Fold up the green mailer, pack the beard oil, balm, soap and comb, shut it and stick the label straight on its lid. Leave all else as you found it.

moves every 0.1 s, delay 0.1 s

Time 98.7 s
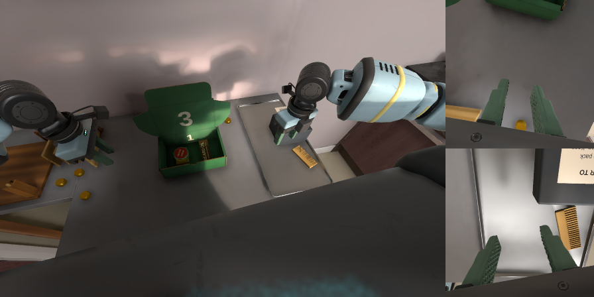C556 R559616336499600501589500545052e625553292 L419608313513599509524506403029e366552244 E486556

R553501502499496499500
R532500501
R511500501500499500500
hold
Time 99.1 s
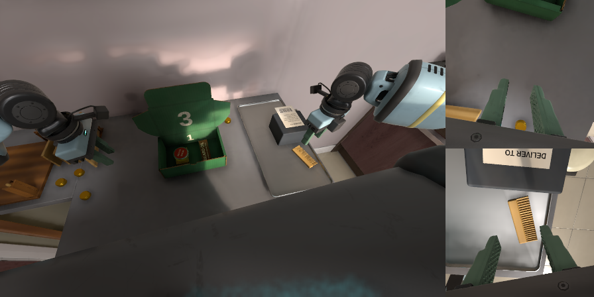C556 R576616336500600500587500549052e631551284 L418607313513599509524506403029e366552244 E486556

hold
R501515499
R502529497
R502535497
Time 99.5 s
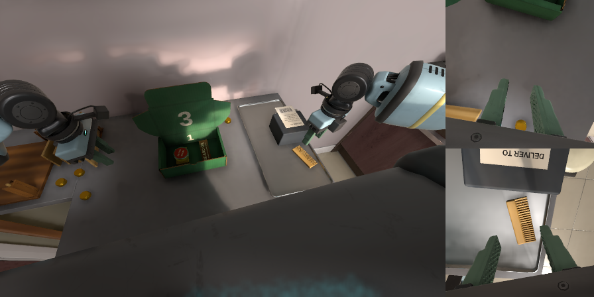C556 R577620336500600500587500549052e631553283 L419607313513599509524506403029e366552244 E486556

R502533498
R501530499
R500527499
R500520499
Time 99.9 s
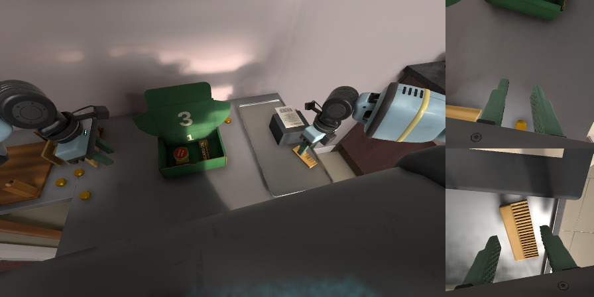C556 R578634335500600500587500549052e630557284 L419607313513599509524506403029e366552244 E486556

R500513500500500500492e498501503
R500506500
hold
R500500500
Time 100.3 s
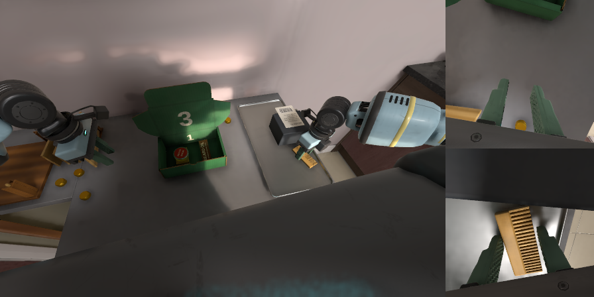C556 R578639335500600500587500549044e629557285 L419607313513599509524505403029e366552244 E486556

R500500500501500500494
hold
R500498500500500500497
R500489500
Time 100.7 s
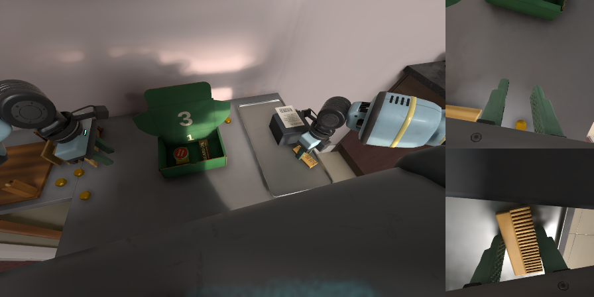C556 R578639335500600500587500549039e630557285 L419607313513599509524506403029e366552244 E486556

R500476500
R500462500
R498453500
R489455501
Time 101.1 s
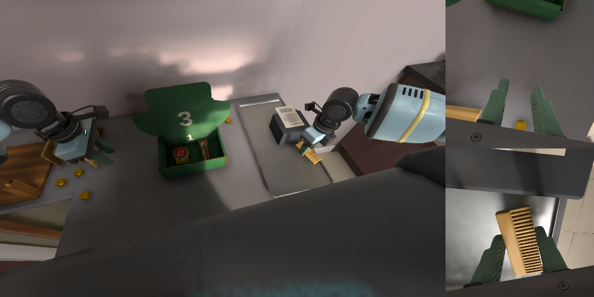C556 R578629335500600500587500549039e631554283 L419607313513599509524506403029e366552244 E486556

R478464501500502500500
R461480501500504500500
R448495501500504500500e472505533
R443502501500505500500e466506536
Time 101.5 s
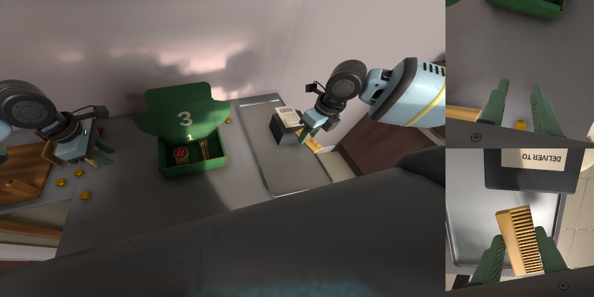C556 R568614336500600501589500547039e628552288 L419607313513599509524506403029e366552244 E486556

R442502501500505500500
R442503501500505500500
R442502501501505501500
R442502501501505501500
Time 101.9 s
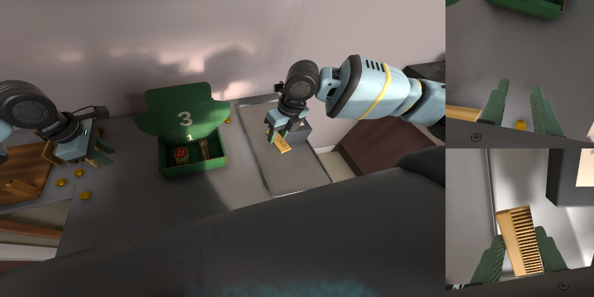C556 R539615336500600501592499539039e607557306 L419608313513599509524505403029e366552244 E486556

R443502501501505500500e452505524
R443503500501505500500e450503521
R443502501501505501500e449504517
R442503501501505501500e447506514
